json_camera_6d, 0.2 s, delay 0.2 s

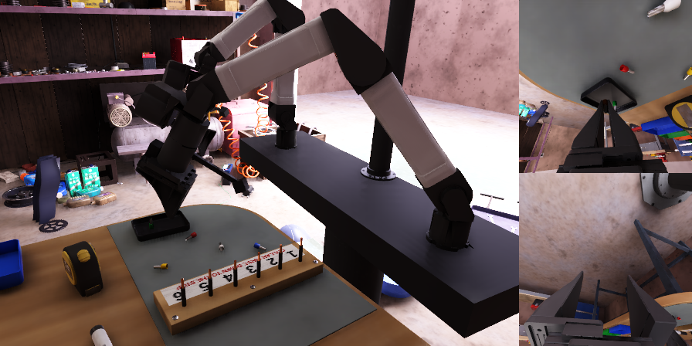R -187 -70 1083, -28 96 10, 75 28 -60, 75. L -168 76 737, -49 79 38, -13 36 -92, 8. Camera 382, 1 -93 -38
{"right": {"position": [-0.187, -0.070, 1.083], "rotation": [0.600, 0.092, 0.795, 0.750, 0.281, -0.598], "gripper": 0.075}, "left": {"position": [-0.168, 0.076, 0.737], "rotation": [0.863, 0.501, 0.071, -0.132, 0.359, -0.924], "gripper": 0.008}}

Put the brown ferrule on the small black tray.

{"right": {"position": [-0.187, -0.070, 1.083], "rotation": [0.599, 0.092, 0.795, 0.751, 0.280, -0.598], "gripper": 0.075}, "left": {"position": [-0.170, 0.078, 0.739], "rotation": [0.862, 0.502, 0.073, -0.133, 0.362, -0.923], "gripper": 0.004}}
